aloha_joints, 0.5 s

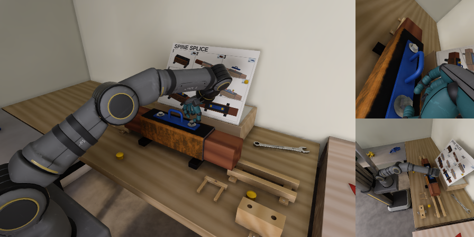R joints 14 54 -13 43 48 87 -96, 595 -77 970, 0 0 -100, 34 94 0, 13, tips 14 21 91, 14 57 92, 5 36 62. Torso joints 510. Base. Camera 18 -418 1348, 72 50 -48, 57 -82 -2
[0.244, 0.941, -0.235, 0.755, 0.834, 1.516, -1.682, 0.16, 0.014, 0.021, 0.091, 0.014, 0.057, 0.092, 0.005, 0.036, 0.062, 0.510, 0.000, 0.000, 0.000]

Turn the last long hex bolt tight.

[0.243, 0.954, -0.228, 0.788, 0.833, 1.480, -1.711, 0.16, 0.014, 0.022, 0.091, 0.014, 0.057, 0.092, 0.005, 0.037, 0.062, 0.510, 0.000, 0.000, 0.000]
